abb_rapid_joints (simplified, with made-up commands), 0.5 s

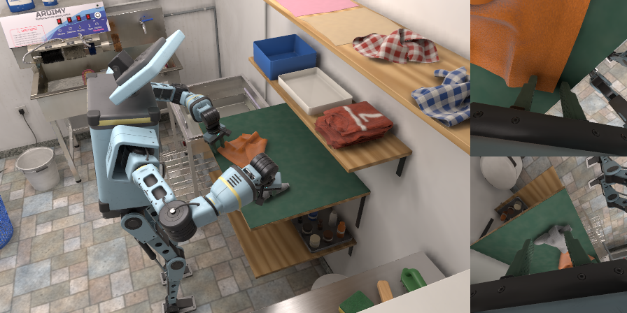R joints 76 80 -55 101 104 -86 -52, 419 -433 1102, 15 35 -93, -95 31 -4, 51. L joints 66 32 -76 115 53 -98 13, 387 125 904, 15 6 -99, -88 -44 -16, 38. Torso joints 508. Base. Camera 69 -1358 2092, 20 75 -64, 95 -30 -5
T_ROB_R: MoveAbsJ [75.6,80.4,-55.1,101.0,104.4,-86.1,-52.4], v10, fine, tool0;
T_ROB_R: g_MoveTo 50.6;
T_ROB_L: MoveAbsJ [65.8,32.5,-76.4,114.7,52.9,-97.6,12.5], v10, fine, tool0;
T_ROB_L: g_MoveTo 38.1;
Set_torso [508.2];
Set_base [0.0,0.0,0.0];

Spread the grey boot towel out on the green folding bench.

T_ROB_R: MoveAbsJ [75.5,80.6,-55.1,101.0,104.4,-86.0,-52.5], v10, fine, tool0;
T_ROB_L: MoveAbsJ [66.2,32.6,-73.2,109.0,60.5,-96.1,6.9], v50, fine, tool0;
T_ROB_L: g_MoveTo 54.1;
Set_base [-0.2,-0.1,0.0];
